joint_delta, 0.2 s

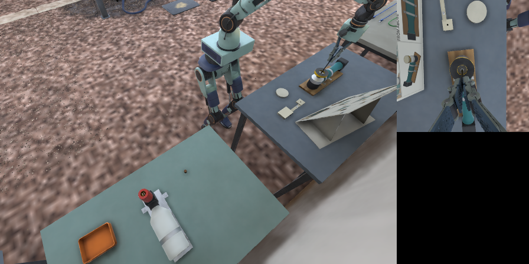R joints -22 40 22 74 -14 69 -55, 507 338 1041, -2 1 -100, -99 -16 1, 4. Torso joints 386. Base. Camera 780 -755 1690, -43 29 -86, 59 81 -2

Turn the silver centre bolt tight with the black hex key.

R461496433494541496770496
